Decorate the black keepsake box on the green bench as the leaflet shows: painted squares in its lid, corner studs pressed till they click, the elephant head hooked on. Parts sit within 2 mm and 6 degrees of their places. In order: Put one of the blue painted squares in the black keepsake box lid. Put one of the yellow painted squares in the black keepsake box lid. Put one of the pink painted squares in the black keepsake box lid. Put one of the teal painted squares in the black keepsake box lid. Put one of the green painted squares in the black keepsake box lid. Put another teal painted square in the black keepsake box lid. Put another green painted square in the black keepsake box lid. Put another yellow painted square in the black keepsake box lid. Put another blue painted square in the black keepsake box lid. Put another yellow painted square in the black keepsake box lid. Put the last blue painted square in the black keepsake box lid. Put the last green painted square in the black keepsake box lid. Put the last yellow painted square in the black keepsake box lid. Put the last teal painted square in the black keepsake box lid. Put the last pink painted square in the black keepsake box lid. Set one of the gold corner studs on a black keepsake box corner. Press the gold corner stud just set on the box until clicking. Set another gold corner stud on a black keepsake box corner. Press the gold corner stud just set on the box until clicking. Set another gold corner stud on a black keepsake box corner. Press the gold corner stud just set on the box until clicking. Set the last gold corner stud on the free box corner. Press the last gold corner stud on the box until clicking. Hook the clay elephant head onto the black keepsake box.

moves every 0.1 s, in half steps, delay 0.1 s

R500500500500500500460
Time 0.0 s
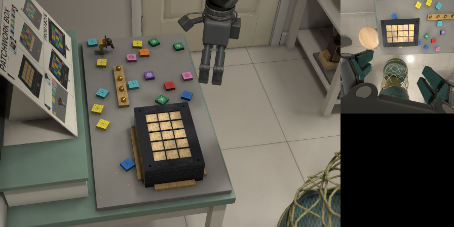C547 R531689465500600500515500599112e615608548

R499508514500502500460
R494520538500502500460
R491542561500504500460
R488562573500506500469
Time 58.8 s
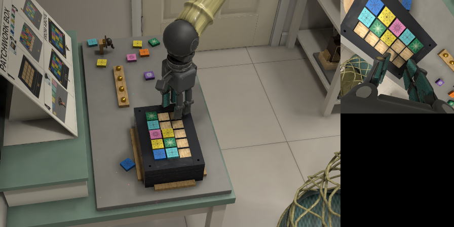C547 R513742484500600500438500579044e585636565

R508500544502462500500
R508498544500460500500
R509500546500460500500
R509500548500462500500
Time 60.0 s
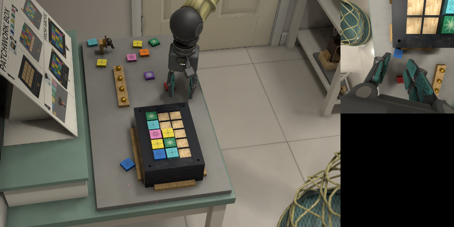C547 R517753508500600500400500509044e588649594

R500558498500500500500e482524495
R502530498e490512495
R502508500
hold
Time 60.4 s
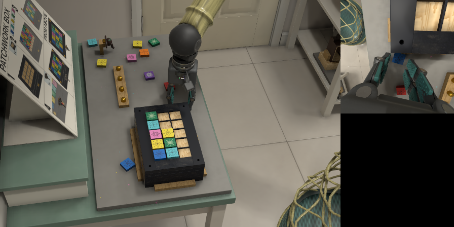C547 R517764508500600500400500509044e584654594

hold
R498512500
R498522500
R500520500500502500500
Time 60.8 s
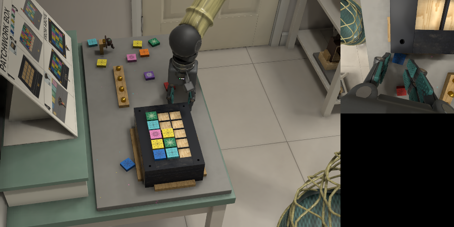C547 R517765508500600500400500509044e584655594

R500512500
hold
hold
R500500498500500500483
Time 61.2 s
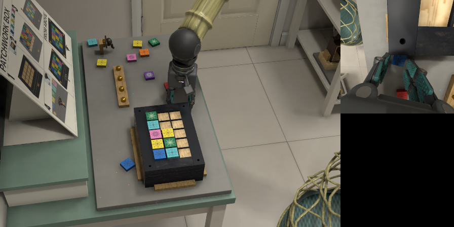C547 R517768508500600500400500510044e583656593

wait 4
R500500500500500500497
hold
hold
R500488500
R502472500
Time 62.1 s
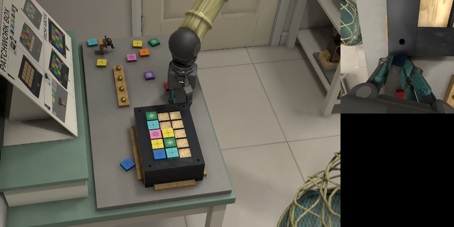C547 R517768508500600500400500510030e583656593

R502442500e518480507
R500418496500498500500e522472507
R493406484500492500500e520470497
R486412467502486500500e507476480
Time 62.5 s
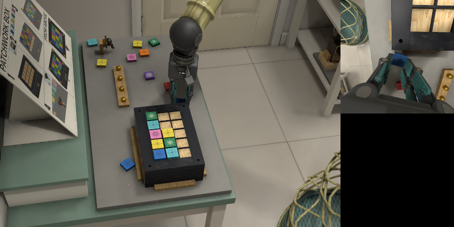C547 R516754508499600499400499508030e587650594

R474440435502482500500e479490451
R463470408500478500500e458504428
R460492398500476500500e449514419
R463498404500476500500e454518422
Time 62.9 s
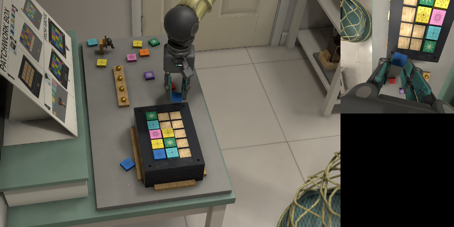C547 R512743495499600500400499496030e583649585

R472510427500482500500e463520440
R481522451498490502500
R491526476498496502500
R498520492
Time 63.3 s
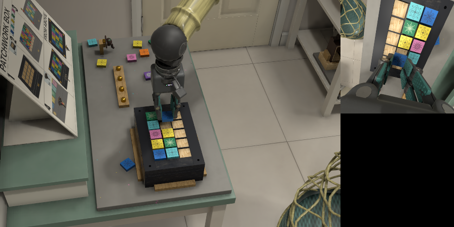C547 R505745480500600500401500483030e575653572

R500514500
R500510500
hold
hold
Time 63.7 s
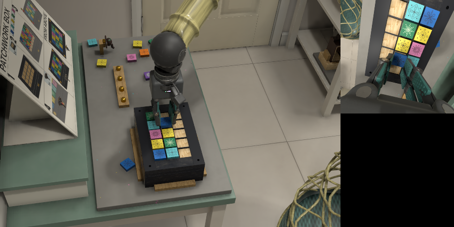C547 R505748478499600500402499482030e574654571

hold
R502500500500500500510
R500500500500500500507
R500500500
hold
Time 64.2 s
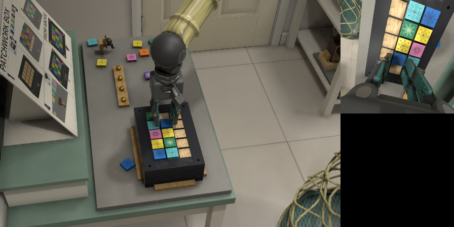C547 R505748478499600500402499482037e574654571

hold
hold
R500488500
R498476504500500500503
R482476529500502500500
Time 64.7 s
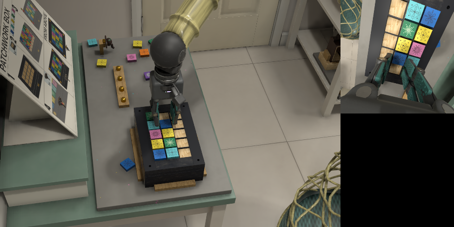C547 R505748479499600500402499482037e574654571

R461488556500504500500e504510530
R446502577500506500500e498524540
R441514587500506500500
R439520590500508500500
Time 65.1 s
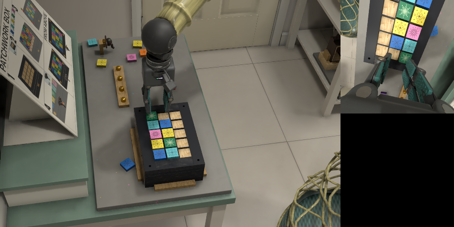C547 R498745489499600500401499485040e575655576

R439520590500508500500
R439520590502506500500e496532530
R439520590502506500500e494536528
R441520589500508500500e495532524
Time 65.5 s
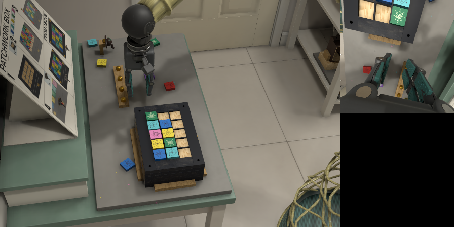C547 R484749509500600500401500490040e574662584

R441520589500508502500e493532520
R439520588502506502500e493534516
R439520590502506502500e489536513
R439520590500506502500e486536509
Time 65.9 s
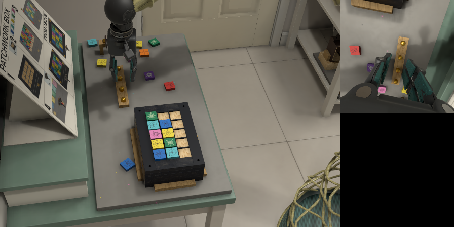C547 R470754530500600500400500496040e572672589

R441520589500508502500e486540507
R443522583502508502500
R446526575502506500500
R459528554
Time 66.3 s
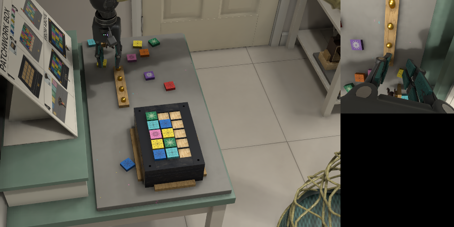C547 R459758547500600499400500501040e569678590

R474530536
R489518517
hold
hold
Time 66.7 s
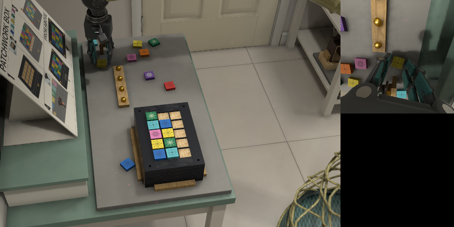C547 R452764556501600500400501502040e566685588

hold
hold
hold
R500512498
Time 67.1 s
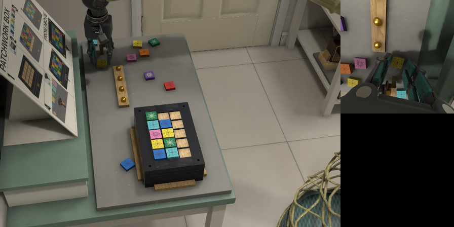C547 R452763556500600500400500502040e566684588

R500522498
R500522498
R500512498
R502504498
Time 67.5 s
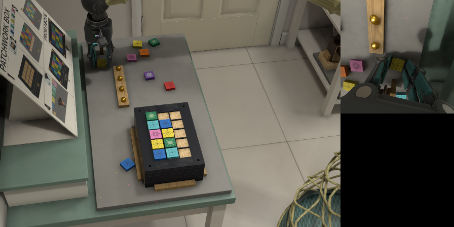C547 R452767556500600500400500502040e566686588

hold
R500500500
R500500500500500500487
hold
hold
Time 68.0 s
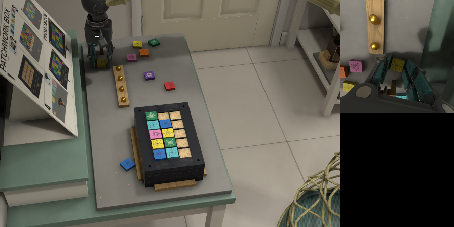C547 R452768556500600500400500502038e566686588

hold
hold
R500498500500500500496
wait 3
R500488498
R504476494
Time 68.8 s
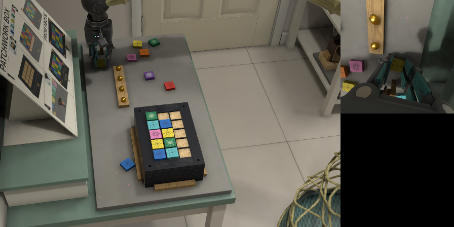C547 R452767556500600500400500502030e566686588

R517464475500498502500e511476509
R533460454500496500500e519466513
R548462433500494500500e519458509
R558470419500494498500e520458505
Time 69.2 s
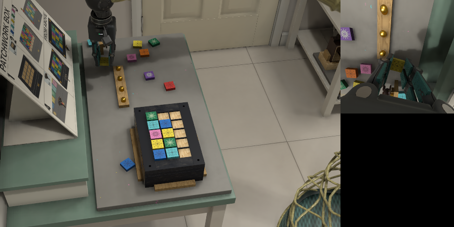C547 R458759547499600500400499499030e569679590

R561474414500494498500
R561476414500494498500
R561476414498492498500
R559476413498492500500e512466491
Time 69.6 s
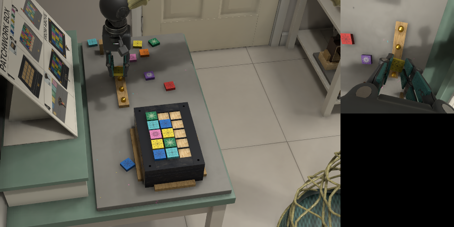C547 R470755531499600501400499495030e572671589

R559476415500494500500e509468487
R559478415500494498500e507468482
R561476414498494498500e507468478
R561476414500494498500e507470476
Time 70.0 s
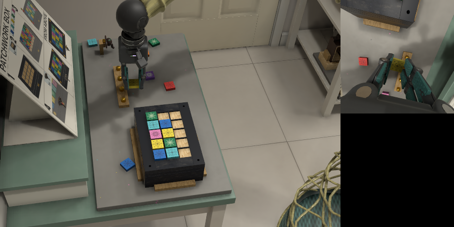C547 R484749511499600500401499489030e575662585

R561476414500492498500
R559476415500492498500
R558478419498494500500
R554482425498494500500e502478472
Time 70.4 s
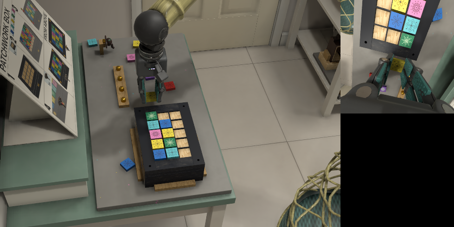C547 R496745495499600501401500485030e576656580

R541498442e495494478
R528516460500498498500
R513522479
R506518494
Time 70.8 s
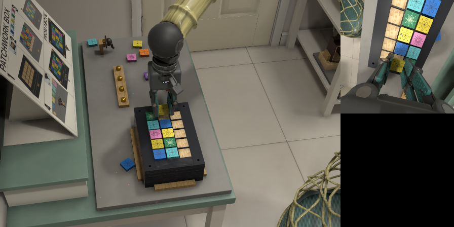C547 R504746484500600500402500482030e575653575

R500512500
R500510500
hold
hold
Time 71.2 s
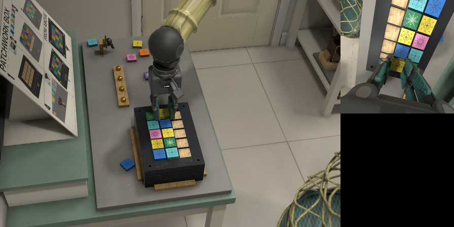C547 R504748483500600500402500482030e574655574

hold
R500500500500500500510
R500500500500500500507
hold
hold
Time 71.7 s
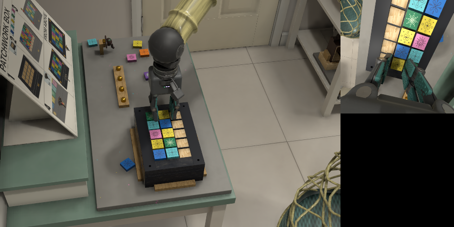C547 R504748483500600500402500482038e574655574

hold
hold
R500488500
R498474498
R489460487500508500500
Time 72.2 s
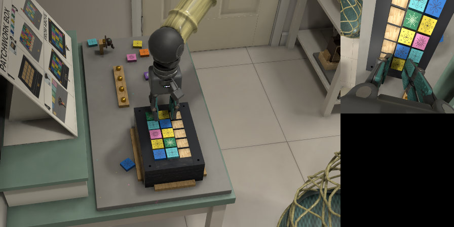C547 R504748483500600500402500482037e575654574

R478456473500516500500
R470474460500526500500e487496453
R463498452500534500500e481506443
R461512450500538500500e478510437
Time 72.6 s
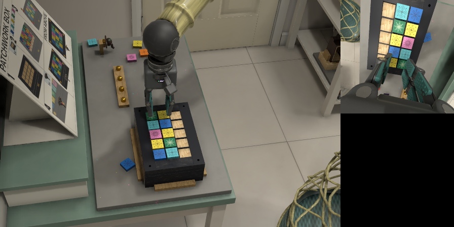C547 R500740478500600500400500493037e574652568

R459512452500540502500e478508435
R461512452500540502500e480510435
R461512452500540502500e482512435
R461514452500540502500e482518435
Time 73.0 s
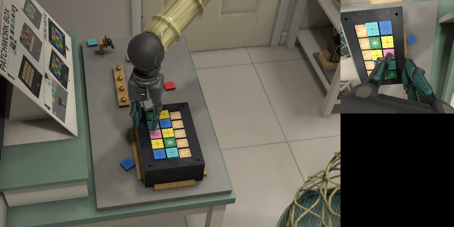C547 R491742468500600500403500523037e570654554

R461512452500538502500
R461512452500538500500
R461512452500540500500
R463522454500540502500
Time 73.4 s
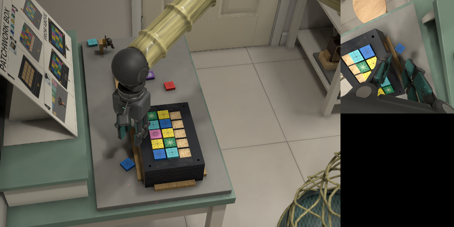C547 R483745458500600500413500550037e566658539

R468532460500536502500
R476550471500530502500
R485566485500522502500e485536481
R496566494498512502500e484532497
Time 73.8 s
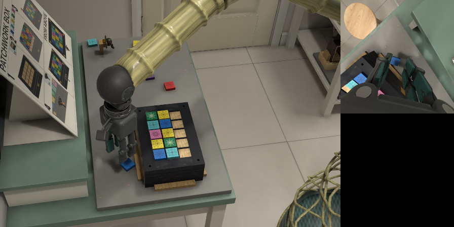C547 R476754449500600501431500573037e562667526

R500556498e490524501
R502532500e494512500
hold
hold
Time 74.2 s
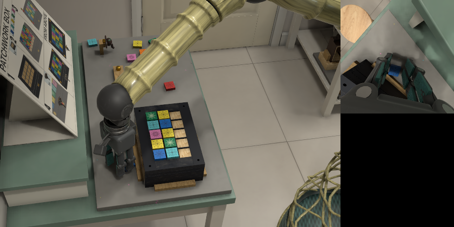C547 R475764448500600500434500575037e560671526

hold
R502512500
R502522502
R502520502
